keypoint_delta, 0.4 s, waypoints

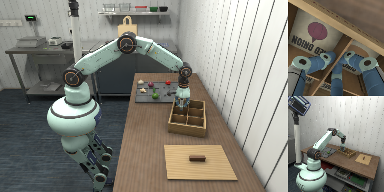R 226 622 954, 0 100 -2, 26 2 96, 0, tips 0 -9 146, 6 5 146, -5 5 146. Base. Camera 673, -1 49 87, 100 1 0

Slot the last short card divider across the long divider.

R500498500t500498500i502501500m498501500 B500500500
